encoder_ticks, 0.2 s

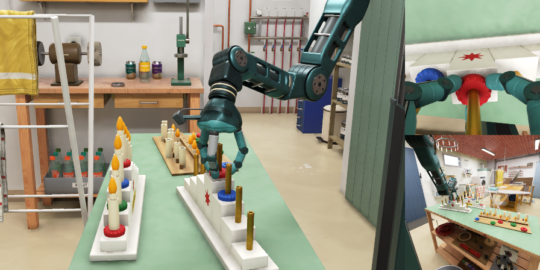R joints -43 27 85 22 -78 146, 422 370 141, 1 1 -100, -21 -98 -1, 34, tips 0 -23 152, 23 13 152, -23 14 152. Torso joints 781. Base. Camera 343 1350 479, 11 -96 -25, -99 -12 1
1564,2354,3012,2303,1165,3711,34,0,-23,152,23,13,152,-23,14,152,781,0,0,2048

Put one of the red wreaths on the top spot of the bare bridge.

1564,2352,3009,2304,1171,3708,20,0,-12,148,9,7,146,-9,6,146,781,0,0,2048
